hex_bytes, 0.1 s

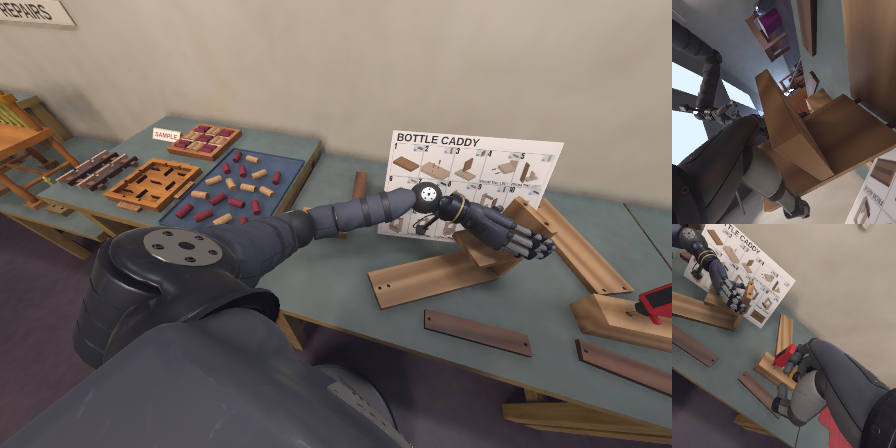R 546 253 10, 0 100 0, 19 0 98, 7, tips 18 31 106, 18 62 107, 7 44 74, -10 41 66, -21 39 60. L 413 401 310, 97 13 21, -21 -1 98, 96, tips 15 18 120, 21 -112 121, 4 -112 122, -12 -113 119, -28 -110 99. Base. Head 40 51. Camera 569, 0 77 63, 100 0 0

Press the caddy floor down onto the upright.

84286C8247FF802819ED88008008008008008008008008008008008008008008008118037B780080E803000800800800800800800800800800800800800800800800800800800800800
